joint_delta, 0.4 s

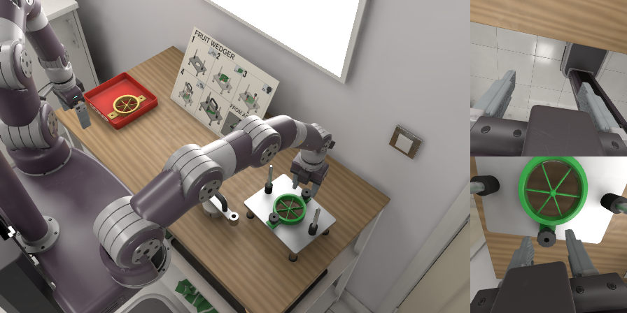R joints 4 74 12 46 0 48 163, 598 -227 1040, 0 0 -100, -23 97 0, 49. L joints 50 5 48 111 0 16 -49, 240 398 1155, 0 1 -100, 0 -100 -1, 94. Torso joints 979. Base. Camera -87 -612 2129, 44 44 -78, 71 -70 0

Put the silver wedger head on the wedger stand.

R453303597753496351311506 L499489529479500503501500 T504 B500500500
